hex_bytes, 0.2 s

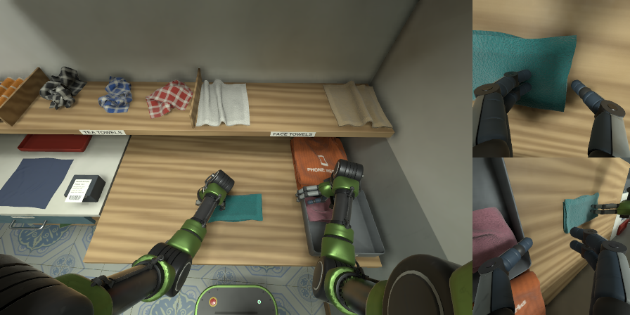R 286 835 380, -63 78 0, -78 -63 1, 59, tips 0 -39 146, 12 37 146, -12 37 146. L -110 943 393, 7 100 0, -100 7 0, 63, tips 0 41 146, 12 -39 146, -12 -39 147. Base. Head 0 54. Camera 968, 0 82 58, 100 0 0

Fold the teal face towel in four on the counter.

80080080080080080087B8008008008008008008008008007FD80380F800800800802800800800800800800800800800800800800800800
